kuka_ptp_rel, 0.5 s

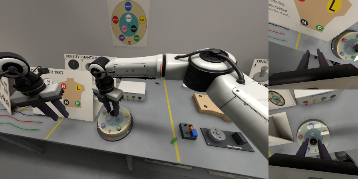R joints 99 -9 -100 70 -78 82 -76, 434 114 107, 0 0 -100, -45 -89 0, 41. L joints 120 72 -118 115 -81 87 -120, 390 348 138, 0 0 -100, 32 -95 0, 33. Torso joints 395. Base. Head 0 41. Camera 154 0 512, 75 0 -66, 0 -100 0

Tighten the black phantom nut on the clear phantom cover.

R: PTP_REL {A1 -2.20, A2 0.50, A3 2.86, A4 0.12, A5 -3.04, A6 2.09, A7 -55.39}
